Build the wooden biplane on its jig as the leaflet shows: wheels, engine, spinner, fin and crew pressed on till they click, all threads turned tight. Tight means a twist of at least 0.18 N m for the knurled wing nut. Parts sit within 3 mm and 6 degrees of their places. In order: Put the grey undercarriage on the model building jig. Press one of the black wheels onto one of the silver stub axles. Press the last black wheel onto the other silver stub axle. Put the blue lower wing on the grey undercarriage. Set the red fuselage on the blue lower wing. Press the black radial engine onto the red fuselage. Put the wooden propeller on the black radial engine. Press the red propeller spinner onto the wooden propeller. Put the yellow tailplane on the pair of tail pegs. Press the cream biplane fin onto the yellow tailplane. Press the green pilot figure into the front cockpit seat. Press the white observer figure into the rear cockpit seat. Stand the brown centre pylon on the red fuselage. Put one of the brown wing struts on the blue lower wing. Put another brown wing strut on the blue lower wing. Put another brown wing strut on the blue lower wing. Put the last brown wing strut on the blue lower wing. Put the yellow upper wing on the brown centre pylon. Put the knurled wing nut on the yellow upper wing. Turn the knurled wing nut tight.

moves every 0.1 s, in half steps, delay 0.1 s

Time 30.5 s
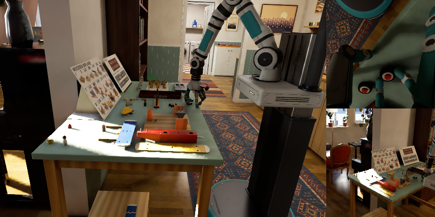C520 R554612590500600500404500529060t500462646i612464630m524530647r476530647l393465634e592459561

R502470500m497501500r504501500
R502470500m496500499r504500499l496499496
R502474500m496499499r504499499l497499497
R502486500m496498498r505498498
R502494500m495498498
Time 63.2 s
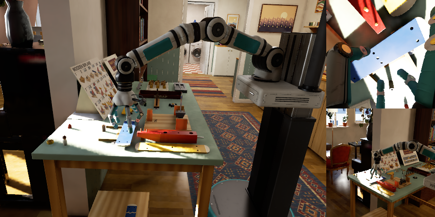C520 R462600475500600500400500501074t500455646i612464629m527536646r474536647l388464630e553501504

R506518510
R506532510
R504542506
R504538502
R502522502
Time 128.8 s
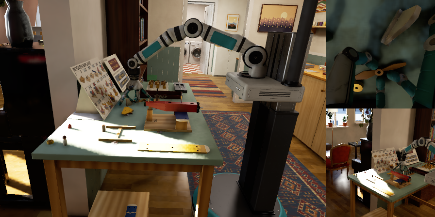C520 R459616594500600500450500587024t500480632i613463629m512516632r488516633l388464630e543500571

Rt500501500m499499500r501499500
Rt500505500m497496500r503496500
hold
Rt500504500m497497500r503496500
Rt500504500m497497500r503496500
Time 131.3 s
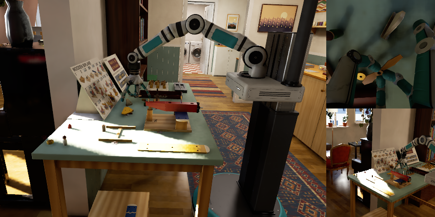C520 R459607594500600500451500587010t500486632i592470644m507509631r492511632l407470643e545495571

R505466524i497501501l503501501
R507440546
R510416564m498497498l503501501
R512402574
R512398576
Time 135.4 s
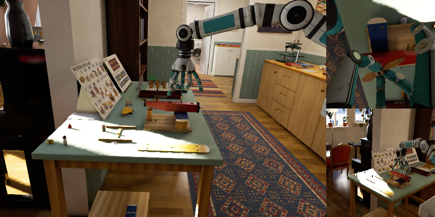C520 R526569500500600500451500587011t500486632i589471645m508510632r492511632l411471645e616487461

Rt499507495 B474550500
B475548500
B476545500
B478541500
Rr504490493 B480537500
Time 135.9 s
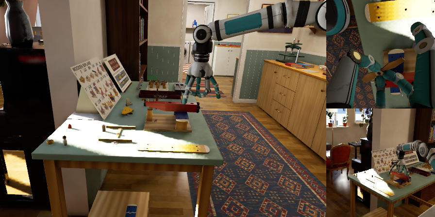C520 R540568474500600500451500587010t500486632i589471645m507509631r492511632l411471645e630487434

Rt499508494 B482534500
B484530500
Rr504490492 B487526500
Rm498498498 B489522500
Rt499509493 B491517500
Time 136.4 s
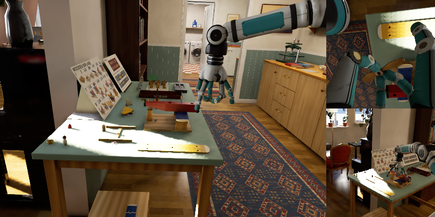C520 R549568457500600500451500587010t500486632i589471645m507509631r492511632l411471645e639487417

Rt499509493 B493512500
Rt499509493r505489492 B496508500
Rm498497498
Rr505489491
Rt499510492
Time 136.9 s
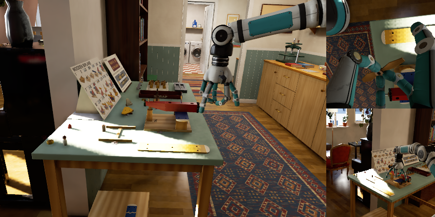C520 R551568452500600500451500587010t500486632i589471645m507509631r492511632l411471645e642487411

Rt499510492
Rt499510492
hold
hold
R504502508500508506500
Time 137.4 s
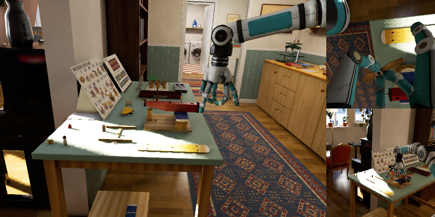C520 R551569453500600500451500587010t500486632i589471645m507509631r492511632l411471645e642487411

R506506518498520514500
R511510534495536526500t499510492m498498499
R515516546491550536500
R517522556485558542500
R516524560481560545500
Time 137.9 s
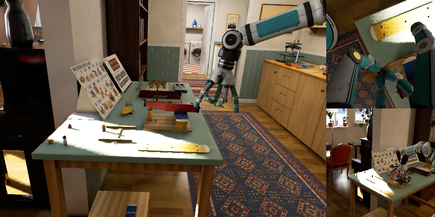C520 R553572461478598498480498598010t500486632i589471645m507509631r492511632l411471645e649480413

R516524560475560545500
R516524558471558545500
R515522556467552543500
R513522552467546539500
R513524550465542537500
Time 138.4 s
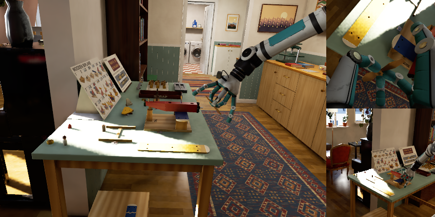C520 R555578477441580495529527592010t500487632i589471645m507510631r492511632l411471645e659475422

R513524550461540539500
R513522552457538541500
R513522556451536541500
R514524558445534543500t499509492m499498499r506488490
R514526558441530546500
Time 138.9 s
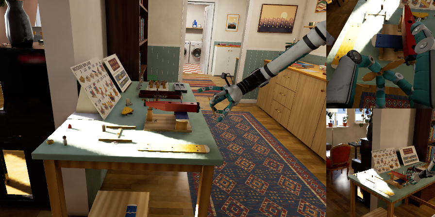C520 R557585491415552494540572557010t500487632i589471645m507510631r492511632l411471645e662485435

R514526558439524546500
R512526558437520544500
R509526554439514542500
R507522546447508537500
R499516534457504529500
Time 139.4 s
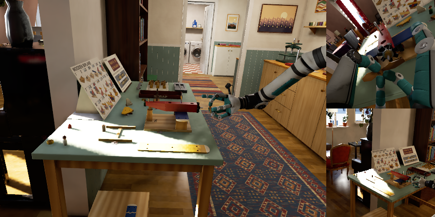C520 R559592507401512494512599500010t500487631i589471645m507509631r492511632l411471645e663510449

R480508519474502519500
R472502505488502510500
hold
R498496498t499510493m499499500
hold
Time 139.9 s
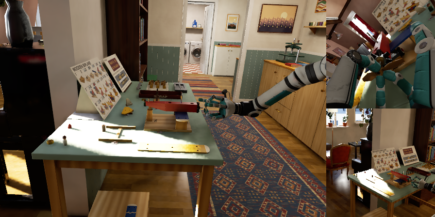C520 R555593511400499494500598483010t500486632i589471645m507509632r492511632l411471645e661526452

hold
R496498498506488504500
R490498498512476510500
R490500498512480508500
R492498496506490504500
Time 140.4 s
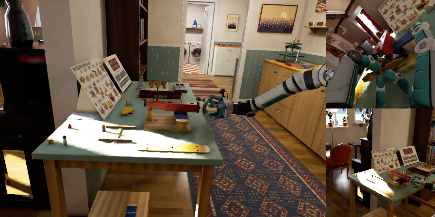C520 R554593511401496483498599488010t500487632i589471645m507510632r492511632l411471645e662535452

R492494496
R494498496
R496498498
hold
hold
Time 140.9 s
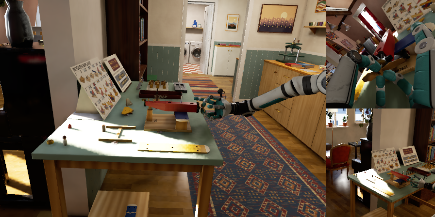C520 R552593511402495481497599490010t500487632i589471645m507510632r492511632l411471645e662542451

hold
R496496498
R488496498
R486498498
R488498498
hold
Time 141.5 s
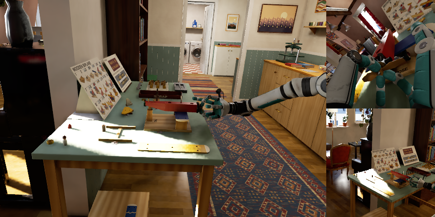C520 R549593511402495481497599489010t500487632i589471645m507510632r492511632l411471645e661545451

hold
hold
Rt500505496m499500500r503493495
Rt500501500m500499500r500499500
Rt500499500m500501500r500501500
Rm501501500r499501500
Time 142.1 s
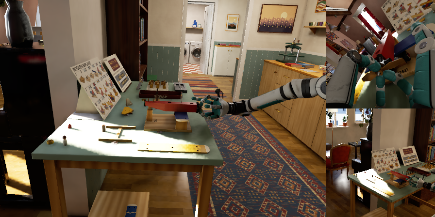C520 R548593511402495481497599489011t500486632i589471645m507510632r491512633l411471645e661546450

Rt500499500m501501500r499501499
Rt500498500i502499499m502502500l498499499
R500496498t500494500i503499499m504505500r497504500l497499499
Rt500493500i513496493m504505500l488496494
Rt500496501i516495490m503504501l487496492
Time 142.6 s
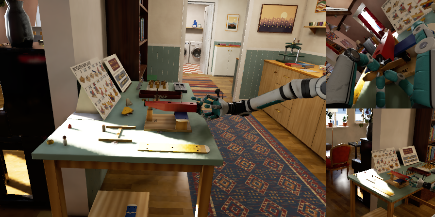C520 R548593511402495481497599489020t500481632i591470644m510513632r489514632l408470644e661546450

Ri515495490l487496491
R508496498t500501500i511497492m501502501l488496491
R516498500t500501500i508498494m501502501l491497493
R530498503l494498495
R544500507i503499497l497499497
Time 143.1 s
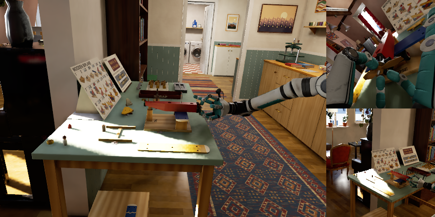C520 R550593511402495481497599489025t500479633i611464631m512517633r488516632l390464632e661545451

R546498507
R536498503
R522498501i503499497
R510498500
R504496498
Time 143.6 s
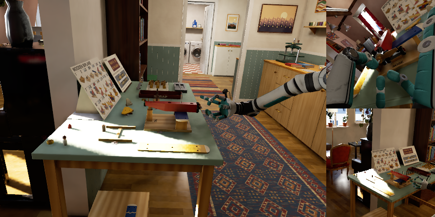C520 R559594513402495481497599489025t500480633i611464631m512517633r488517632l388463629e665539454

Ri502499498
hold
hold
R512490500502500490500t500498500m501501500r499501500
R526482501503500478500
R540472501507500466500t500499500
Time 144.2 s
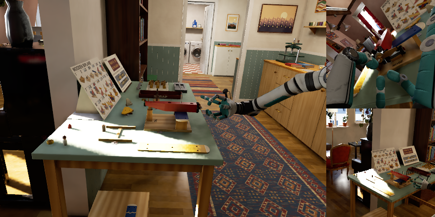C520 R560593513402498481500599490026t500479633i613463629m512517633r488517632l388463629e665535454

R550470501509500454500
R558462502511498446500i499500500
R566458502510498438500
R572454504512498432500i500500499
R572454504512500432500i502499498
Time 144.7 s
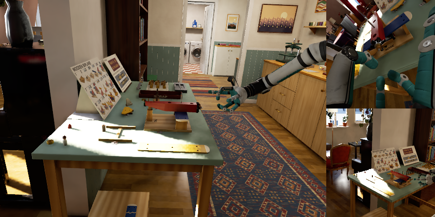C520 R574586514410541483542591498028t500478633i611464631m513518633r487517633l388463629e671503452

R568456504512500432500i502499498
R566458504512498432500
R566458506512498434500i504499496
R566458504512500434500i504499496
R568458504512500430500
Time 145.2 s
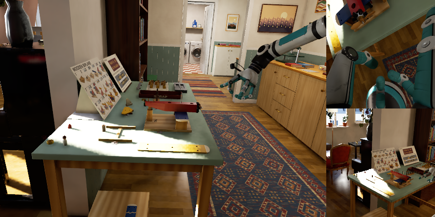C520 R593577516451587490586550507028t500478633i609464632m513518633r487518633l388463629e673483442

R564460504512500434500
R548470505511502450500
R530480503507502468500
R514490500504500484500
hold
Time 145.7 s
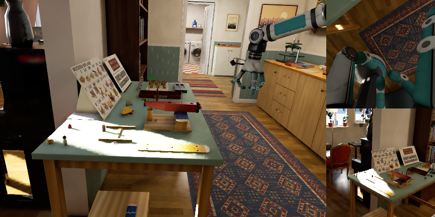C520 R609569518497600500600503509028t500478633i610464632m513518633r487517633l388463629e669482438

R502498498500500498500
hold
hold
hold
hold
R502498496
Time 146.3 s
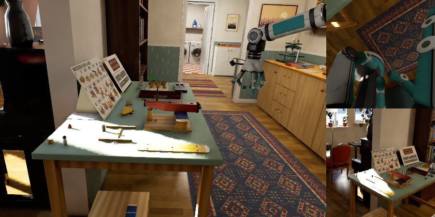C520 R609569518500600500600500509028t500478633i610464632m513518633r487518633l388463629e668483438

R502498494
hold
hold
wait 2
B503501500
B509502500
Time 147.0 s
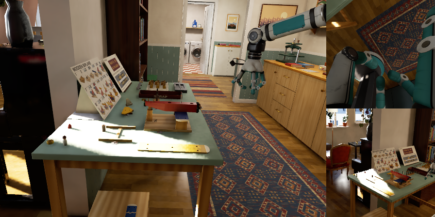C520 R609569518500600500600500509028t500478633i610464632m513518633r487517633l388463629e668482438

B514503500
B519504500
B524506500
B529507500
B534508500
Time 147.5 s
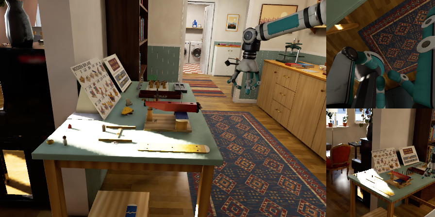C520 R601569516500600500600500509028t500478633i610464632m513518633r487517633l388463629e660482436

B538509500
B542510501
B545510501
B548511500
B550512500
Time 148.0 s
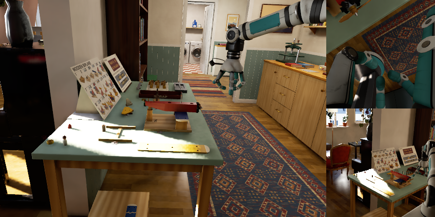C520 R579568511500600500600500509028t500478633i610464632m513518633r487517633l388463629e638482431

B553512500
B555512500
B556513500
B556513501
B556513501
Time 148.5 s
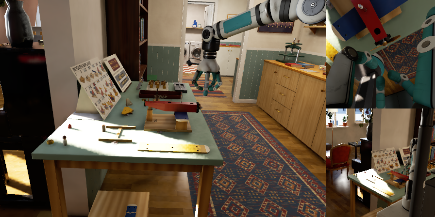C520 R550569504500600500600500509028t500478633i610464632m513518633r487517633l388463629e609482424

B556513500
B555513500
B554513500
B552512500
B550511500
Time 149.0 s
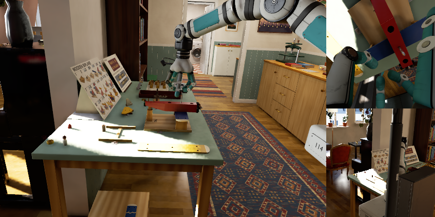C520 R519569497500600500600500509028t500478633i610464632m513518633r487517633l388463629e579482417

B547511501
B544510501
B540509500
B536508500
B531508500
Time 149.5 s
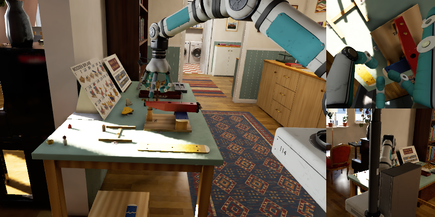C520 R494569491500600500600500509028t500478633i610464632m513518633r487517633l388463629e554482411

B527507500
B522505500
B517504500
B512503500
B506501500
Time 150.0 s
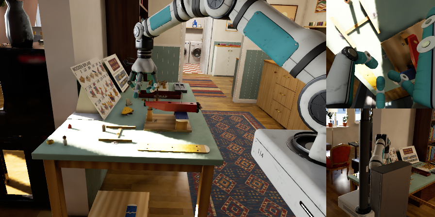C520 R480569488500600500600500509028t500478633i610464632m513518633r487517633l388463629e540482408

B503500500
B506501500
B513502500
B521502500
B528503500
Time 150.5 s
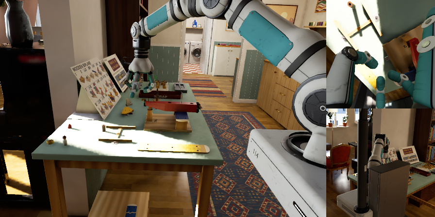C520 R477568487500600500600500509028t500478633i610464632m513518633r487518633l388463629e535482407

B534504500
B540505500
B544505500
B548505500
B551506500
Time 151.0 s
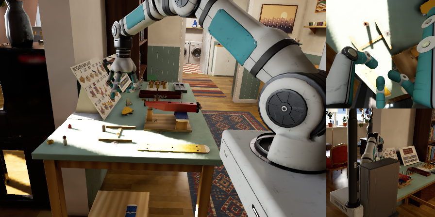C520 R457568485500600500600500509028t500478633i610464632m513518633r487518633l388463629e516482405

B553506500
B554506500
B553506501
B552506501
B549505500
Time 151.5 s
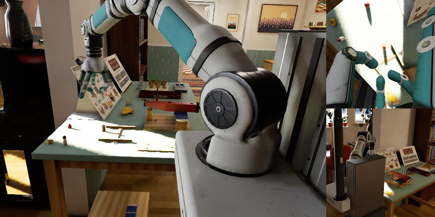C520 R428569481500600500600500510028t500478633i610464632m513518633r487517633l388463629e487482402

B546505500
B542505500
B536504500
B530503500
B524503500
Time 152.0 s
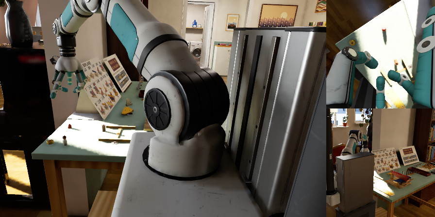C520 R403569479500600500600500510028t500478633i610464632m513518633r487517633l388463629e463482399

B517502500
B509501500
hold
hold
hold
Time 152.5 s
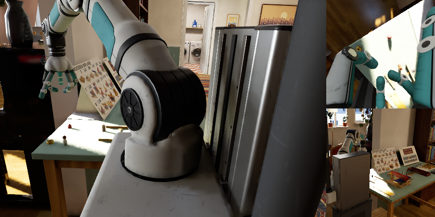C520 R396569478500600500600500510028t500478633i610464632m513518633r487518633l388463629e455482398

hold
hold
hold
hold
R502510502500498500500
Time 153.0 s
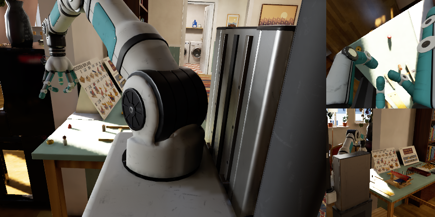C520 R396569478500600500600500510028t500478633i610464632m513518633r487517633l388463629e455482398

R502526508500494500500
R500550518500488500500
R501572526500482500500
R503590530500478500500
R501596532502478502500
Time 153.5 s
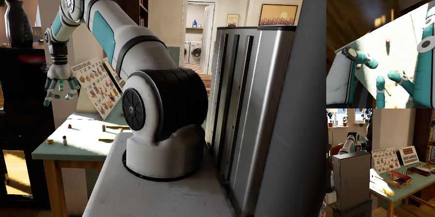C520 R396580482500600499598500518028t500478633i610464632m513518633r487517633l388463629e453490403

R501592528502480502500
R502582522502484500500
R502560512502490500500
R502536504
R502514500
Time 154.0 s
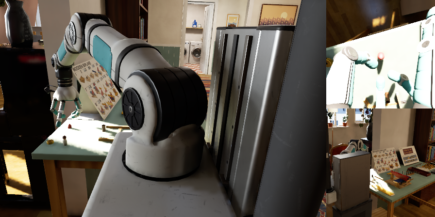C520 R396603489501600500594499534028t500478633i610464632m513518633r487518633l388463629e450508409

hold
hold
R500508498
R498522498
R496536498500500502500
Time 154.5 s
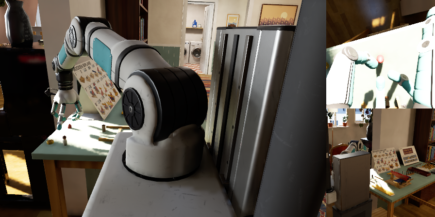C520 R395606489500600500594500534028t500478633i610464632m513518633r487517633l388463629e450510410

R498542498
R500534498
R502522498
R502510498
hold
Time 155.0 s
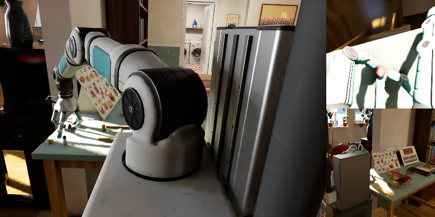C520 R395616489500600500594500534028t500478633i610464632m513518633r487517633l388463629e449516411

Rt500502500i503499497m499499500r501499500
Rt500505500m497496500r503496500
hold
Rt500505500m497496500r503496500
Rt500505500m497496500r503496500
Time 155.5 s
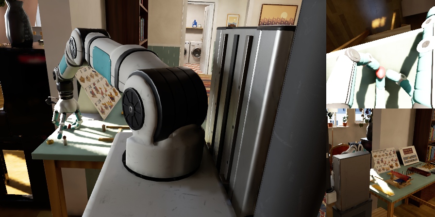C520 R395616489500600500594500534019t500483632i610464632m511514632r489514632l388463629e449516411

Rt500505500m497496500
Rt500500499m500500499r501500500
Rt500502498i501500499m499499498r501499498l502501502
Rt500503497i498501502m498498497r502498497l506502505
Ri496502504
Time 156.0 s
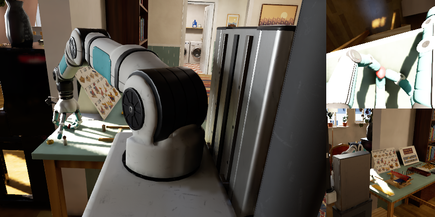C520 R395616489500600500594500534015t500485632i609464632m509513632r491513632l388464630e449516411

R502496498i495502504m498498499l506502505
R502492498l506502505
R502484500i497501503r501498499l506502505
R502472500i496501503l506502505
R502462498i497501502l506502504
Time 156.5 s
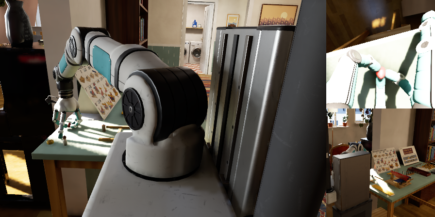C520 R395614489500600500594500534014t500486632i604466637m509513632r491512632l397466637e449515411

R502462496
R502470498
R502484498i504499497l504501502
Rl504501502
hold
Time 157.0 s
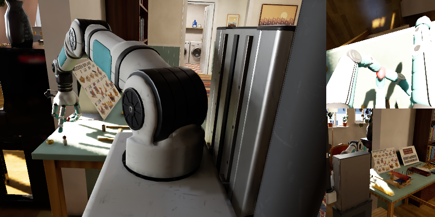C520 R395607489500600500594500534014t500486632i598469641m509513632r491512632l404469642e450511410

hold
R498486488
R493474474
R485454454
R477436436
R472422425
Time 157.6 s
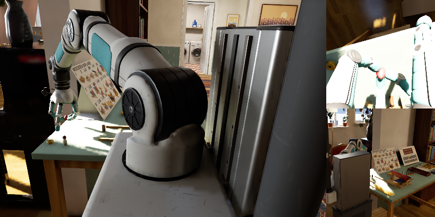C520 R393602484500600500594500534014t500486632i598468641m509513632r491512632l405469642e450503407

R472420419
R472424423
R477432430
R483448448
R491466468
